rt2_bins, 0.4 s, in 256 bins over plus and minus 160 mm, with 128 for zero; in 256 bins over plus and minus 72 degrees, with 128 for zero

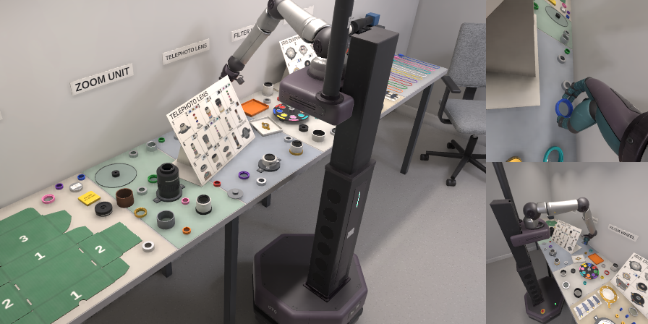R 613 29 63, 0 0 -100, 33 94 0, 37, tips 15 21 124, 24 72 125, 6 74 125, -10 40 61, -21 39 55. Base. Camera -742 1283 1056, 56 -60 -57, -72 -70 3

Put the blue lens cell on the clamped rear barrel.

0 112 126 214 128 128 128 197 128 128 128 128 128 128 128 128 128 128 129 126 127 128 126 128 128 128
